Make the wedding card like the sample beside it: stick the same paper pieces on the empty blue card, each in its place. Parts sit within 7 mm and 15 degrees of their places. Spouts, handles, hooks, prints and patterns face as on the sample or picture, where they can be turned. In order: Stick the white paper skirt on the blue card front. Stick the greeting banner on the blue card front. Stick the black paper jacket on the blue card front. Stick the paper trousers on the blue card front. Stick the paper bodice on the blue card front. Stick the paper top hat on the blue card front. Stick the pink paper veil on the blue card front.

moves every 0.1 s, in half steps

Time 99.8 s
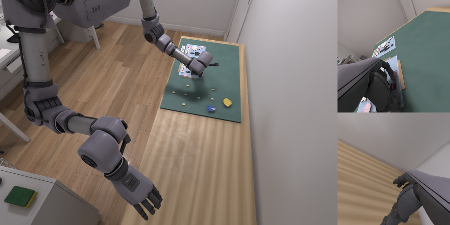C552 R485653291500600500584500446096t515488623i526605624m505606625r484606622l460602603e400625349 L558706493501600500508500400015t515476609i523434609m505457569r488459561l473461555e485633490

Lt501505500m500500505r500501505l500501504
Lt500501499m500500504r500501504l500501503
Lt500499500
Ll500500501
hold
L500498500
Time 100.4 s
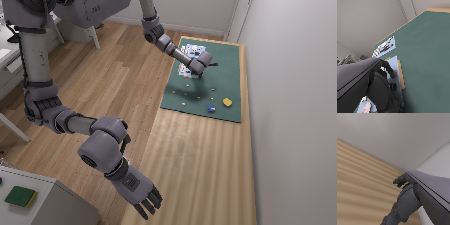C552 R485653291500600500584500446096t515488623i526605624m505606625r484606622l460602603e400625349 L558706493501600500508500400020t515478609i523429609m505457574r489460566l473462559e485633490

L500494500
L500488500
L500482500
L497478499500504500500
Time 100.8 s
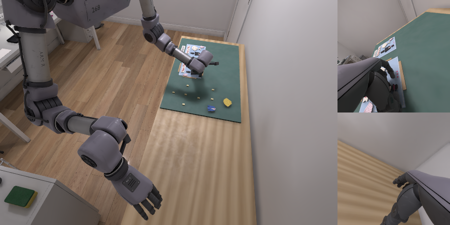C552 R485653291500600500584500446096t515488623i526605624m505606625r484606622l460602603e400625349 L558704493501600500508500400020t515478609i523429609m505457574r489460566l473462559e485633490

L496476500500512500500
L488482498500530500500
L481490497498552501500
L473496494498572501500
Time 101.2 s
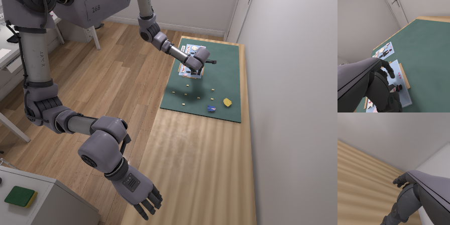C552 R485653291500600500584500446096t515488623i526605624m505606625r484606622l460602603e400625349 L556700493500600499488500401020t515478609i523429609m505457574r489460566l473462559e478633494

L470494496497586499500
L467494495497594497500
L467496495497594497500
L467498495497594497500
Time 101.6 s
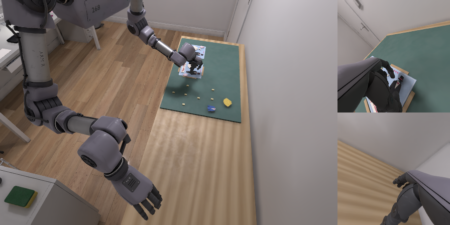C552 R485653291500600500584500446096t515488623i526605624m505606625r484606622l460602603e400625349 L551699492500600498438498422020t515478609i523429609m505457574r489460566l473462559e460629506

L467498495497596497500
L467500495497598497500
L467502495496596495500
L467504495494596496500
